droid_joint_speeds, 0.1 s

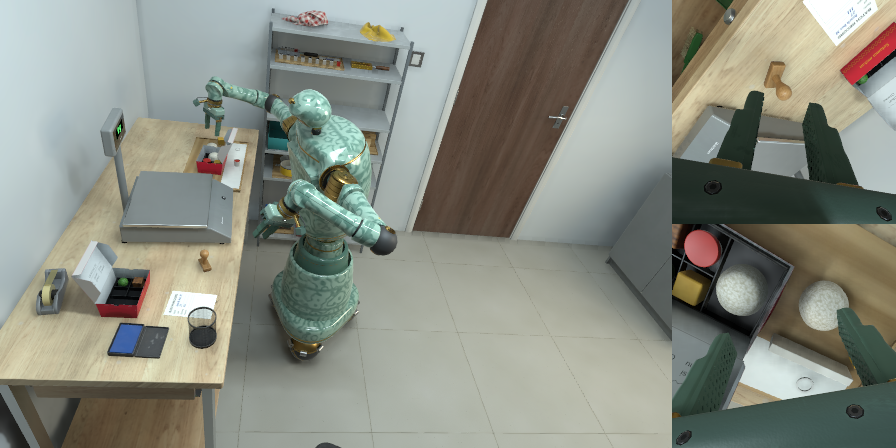R joints -16 82 47 102 -138 128 -58, 407 -544 147, 11 4 -99, 34 -94 0, 77. L joints 115 95 -76 133 -111 92 -68, 432 358 233, 51 -21 -83, 85 22 47, 31. Torso joints 219. Base. Camera 787 1422 1157, -40 -69 -60, -91 40 15

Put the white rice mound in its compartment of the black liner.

[0.02, -0.68, 0.22, -0.01, -0.23, -0.33, -0.13, 0.30, 0.00, -0.01, 0.00, 0.00, 0.00, 0.01, 0.01, 0.72, 0.000, 0.000, 0.000, 0.00]
